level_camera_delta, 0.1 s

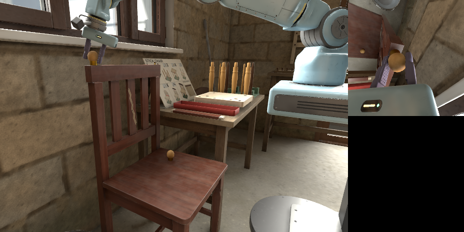R -285 -14 718, -32 95 -1, -94 -32 -8, 33. Camera 892, 0 25 97, 100 -1 0

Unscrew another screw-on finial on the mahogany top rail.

R503499492514450501489
